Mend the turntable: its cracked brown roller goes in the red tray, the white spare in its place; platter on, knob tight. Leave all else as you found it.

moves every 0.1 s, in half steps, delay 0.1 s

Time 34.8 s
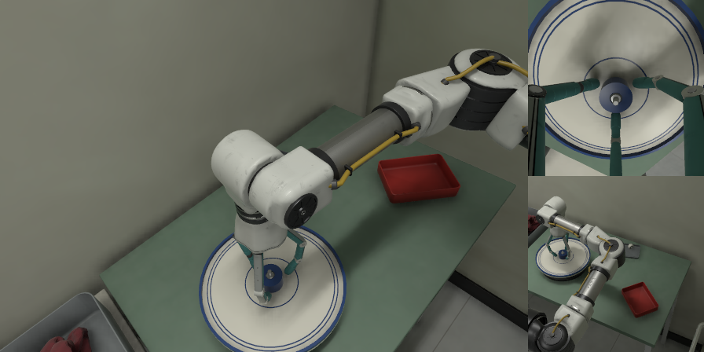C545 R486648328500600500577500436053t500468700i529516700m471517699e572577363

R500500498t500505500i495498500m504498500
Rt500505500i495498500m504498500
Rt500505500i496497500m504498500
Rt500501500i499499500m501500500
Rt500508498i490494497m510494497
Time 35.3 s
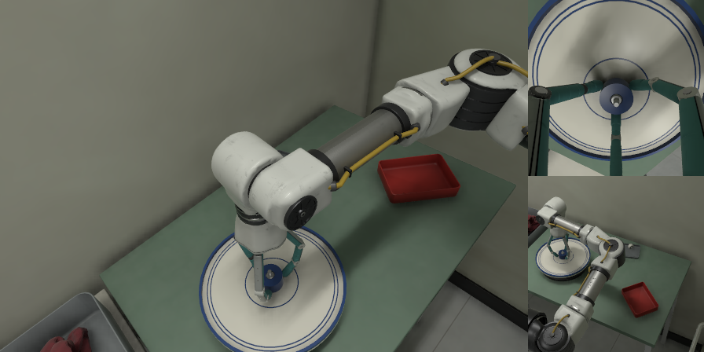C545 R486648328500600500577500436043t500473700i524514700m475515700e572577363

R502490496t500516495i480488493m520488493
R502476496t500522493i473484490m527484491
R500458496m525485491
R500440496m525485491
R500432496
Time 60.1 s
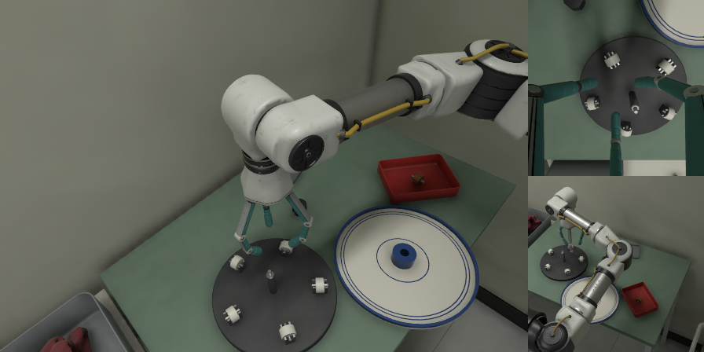C545 R491635342497600502524502403059t500464700i531518699m469518700e580577369

R632524501500436496500e604524560
R632526501500438496500
R632526499500438496500
R632528499500438496500
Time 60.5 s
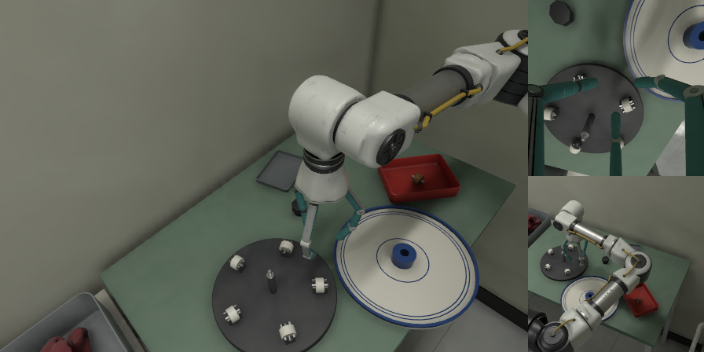C545 R513639343498600501557502418059t500464700i531518699m469518700e597580380

R630530499500438498500
R630530501500438498500
R626528501500440498500
R616526499500444496500
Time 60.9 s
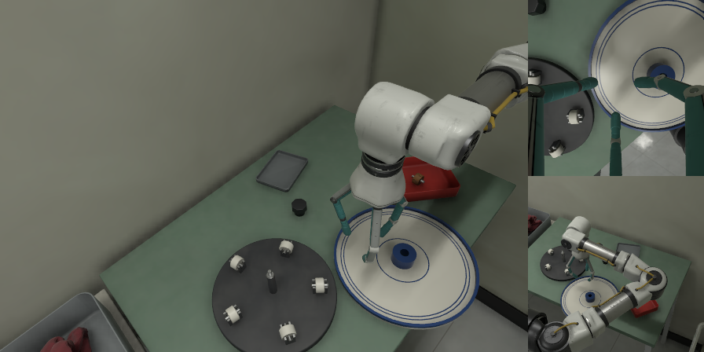C545 R535644343498600501583502444059t500464700i531518699m469518700e616585386

R594528498500456496500
R562532498500470496500e562516506
R532528499500484498500e538512503
R514518497e520510501
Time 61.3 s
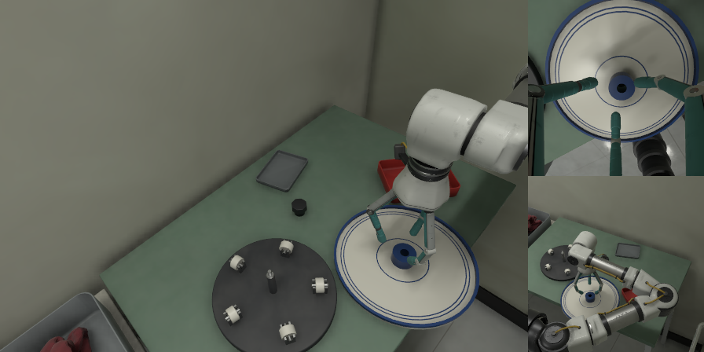C545 R552649344499600500595501468059t500464700i531518699m469518700e631589388

hold
hold
hold
R498508496
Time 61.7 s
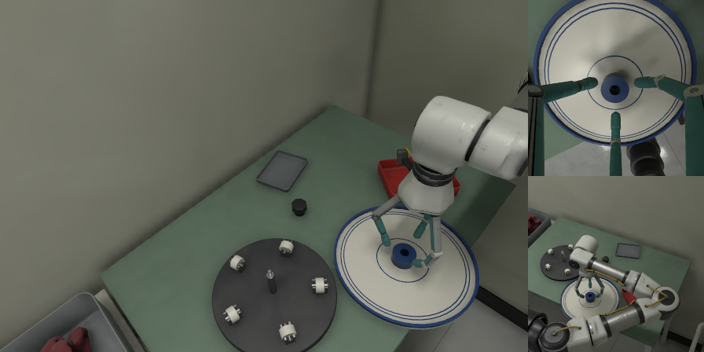C545 R554652344500600500596501471059t500464700i531518699m469518700e633590389

R498520496
R498530496
R498534496
R500532496
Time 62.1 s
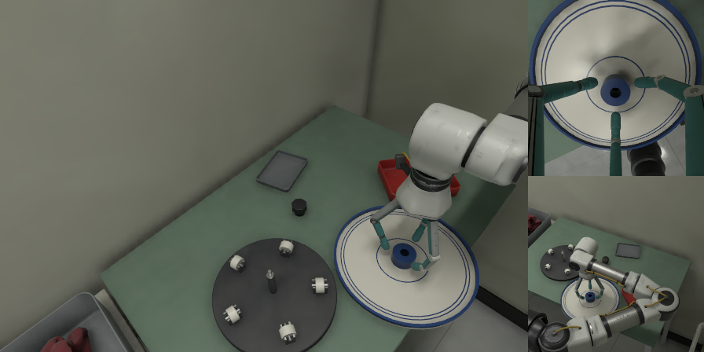C545 R554655344500600500596500471059t500464700i531518699m469518700e632592389

R500530498t500503500i498499500m503499500
R500520498t500506500i496497500m505498500
R500512498m505497500
Rt500506500i496498500m505497500
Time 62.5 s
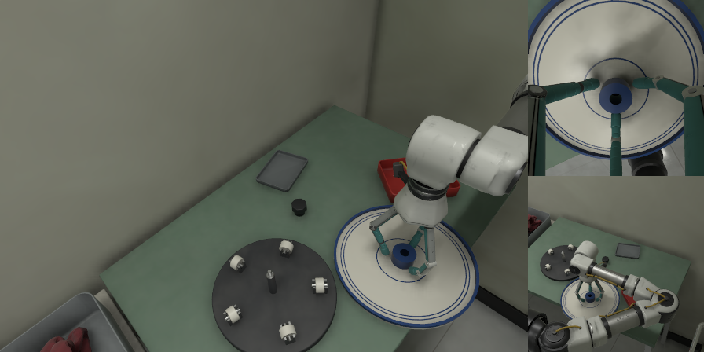C545 R553660344500600500596500471052t500468700i529516699m472516700e633595389

Rt500506500i496498500m505497500
Rt500506500i496498500m505497500
Rt500501499i496498500m501500499
Rt500500499i496498500
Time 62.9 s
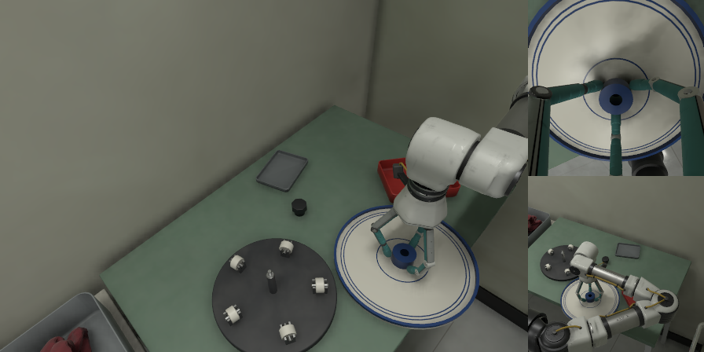C545 R553660343500600500596500471044t500472700i524514700m475515700e633595389

Rt500507498i495497499m508496498
R500492498t500516496i486492495m518489495
R500480496t500523494i477486492m527484491
R496462496t500523493i475485491m529483490
R486438495i475485490
R468420489i474485490m527482490
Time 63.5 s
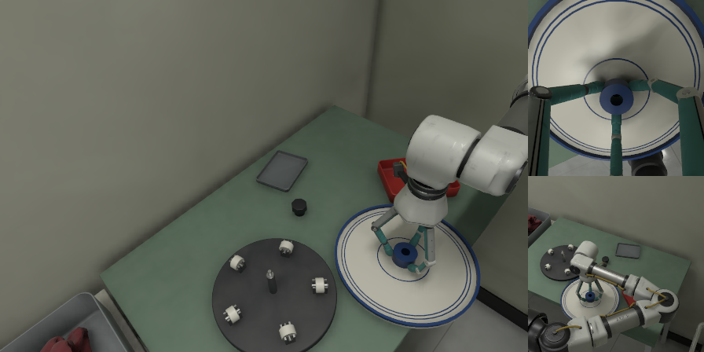C545 R553659344500600500596500471040t500475699i523513699m477515700e632594389

R445406484m526481490e446450494
R423406479e424446489
R407416476e407448482
R395430472e397460476
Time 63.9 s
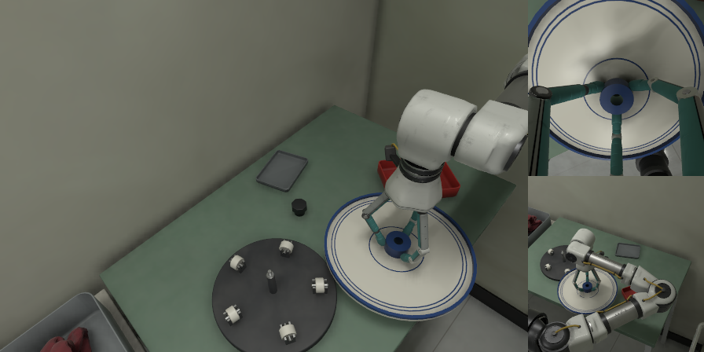C545 R546646342500600500596501471039t500475699i523513699m477515700e624587388

R389442472e397468472
R385450470e397472466
R383458471e396478460
R381468471e398484456
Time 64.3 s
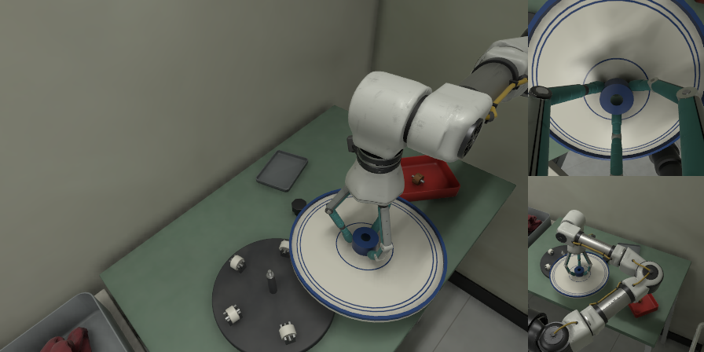C545 R528636338500600500596500471039t500475699i523513699m477514700e606580383

R379476471e398488450
R379482471e402490446
R379484469t500521494i473486490m526481490e404492440
R385486470500500502500e410494437
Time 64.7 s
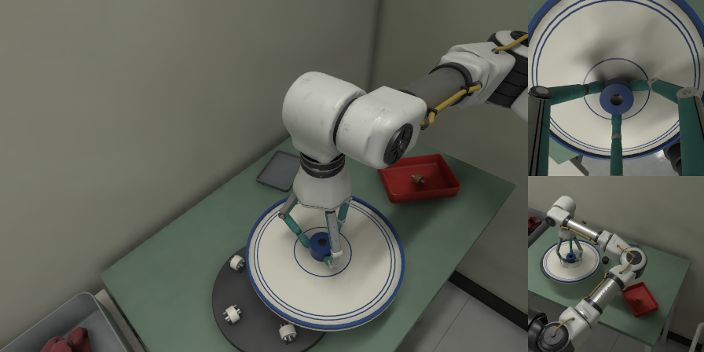C545 R508632334501600500596499471039t500475699i523513699m477514700e588578375

R393490472e417498437
R415500477e436502448
R443514484e461510468
R472518491e479512485
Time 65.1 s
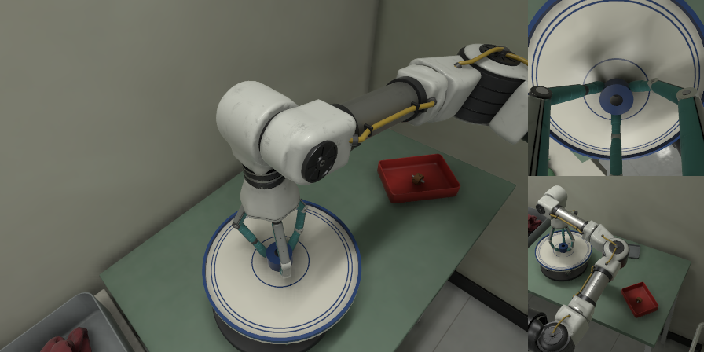C545 R490631329501600500596499471039t500475699i522514699m476514700e573577364

R490512496e494510496
Re500504500
hold
hold
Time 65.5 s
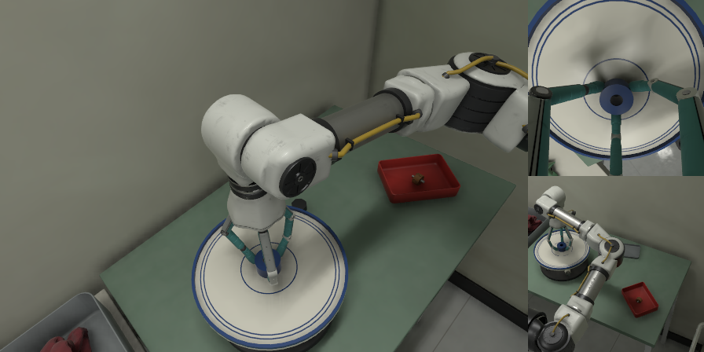C545 R486635329500600500596500471039t500475699i522514699m476514700e571578362

R500502496
R500512496498500498500
R500520496t500520494i474484490m527481489
R500524496
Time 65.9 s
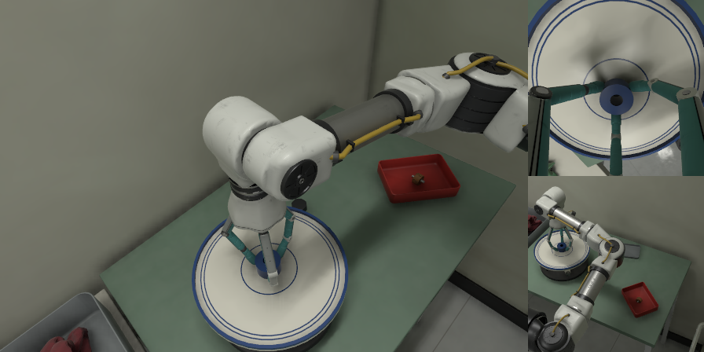C545 R486636329500600500596500471039t500475699i522514699m476514700e571578362

R500524498
R500526496
R500532498
R500536498
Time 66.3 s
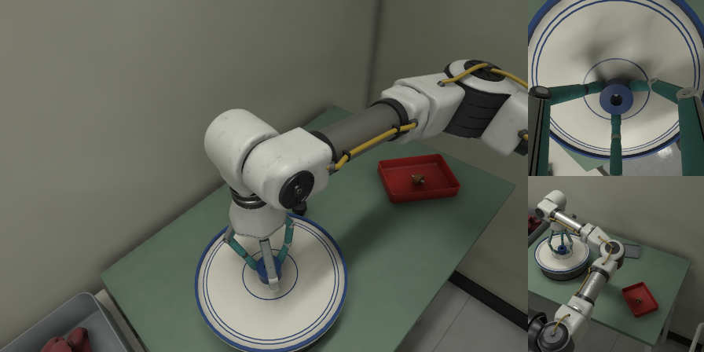C545 R486641329501600499596499471039t500475699i522514699m476514700e571582363

R502536498
R502528496
R500514496
hold
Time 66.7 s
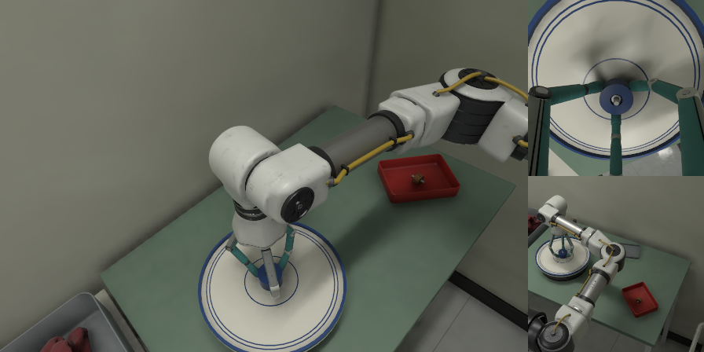C545 R486647329501600499596499471039t500475699i522514699m476514700e571585364

hold
hold
hold
R502500498t500514496i481489493m519487493
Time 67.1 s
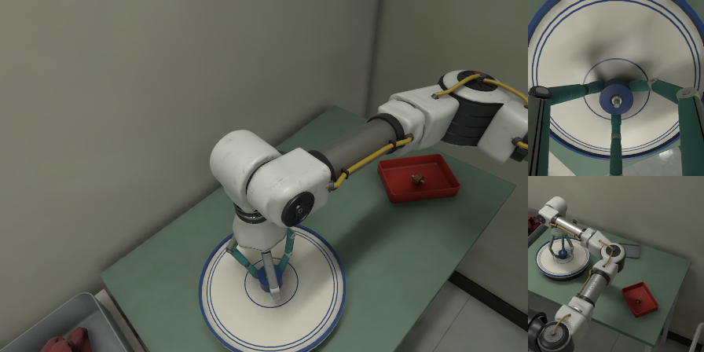C545 R486648329501600499596499471039t500475699i522514699m476514700e571586364

Rt500504499i495497498m506496498
Rt500499500i501500500m499500500
Rt500499500i501501500m499501500
Rt500499500i501501500m499501500
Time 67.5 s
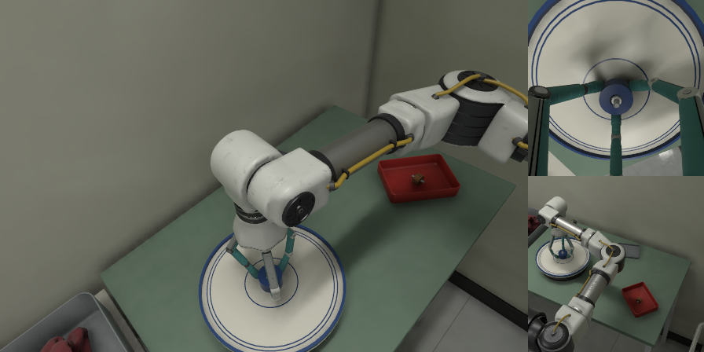C545 R486648329500600499596499471043t500473699i524514699m475515700e571586364

Rt500498500i502501500m498501500
Rt500495500i504502500m496502500
Rt500495500m497501500
hold
hold
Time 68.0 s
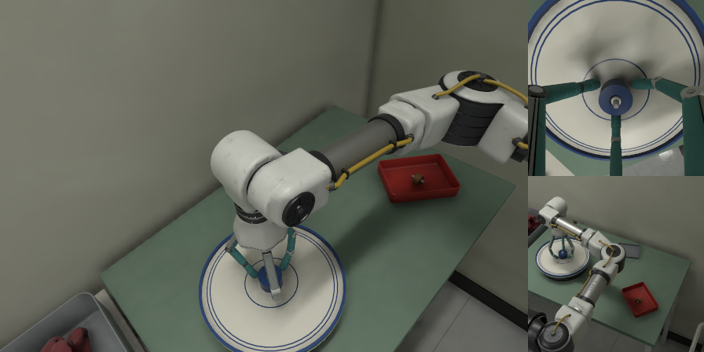C545 R486649329501600499596499471053t500467699i528516699m471517700e571586364

R500492496t500497500i503502500m498501499
R500478496
R500458498t500500501i500499500m501500500e500474496
R502436504t500507499i491495499m509495499
R507424516500498500500t500502500i498499500m502499500
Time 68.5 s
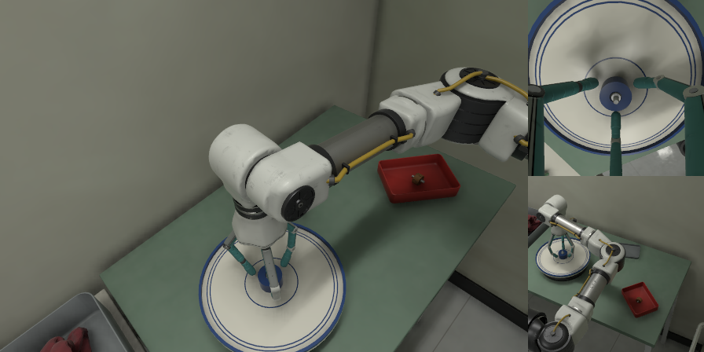C545 R486645329501600499596499471056t500466700i530517699m470517699e571585363

R516438541500496500500t500505499i495497499m505497499
R525460571502494500500t500499501i503501501m498501501
R534486599502492500500
R541504617502490500500e558510546
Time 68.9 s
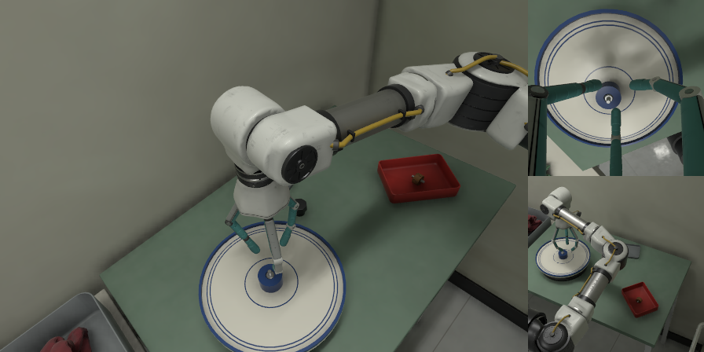C545 R488636337500600499596499473047t500470699i526515699m475515699e574580365

R543518624500490500500m499501500e562516548
R543526626500490500500e560520544
R543530626502490500500e560524540
R543534624502492500500e555526536
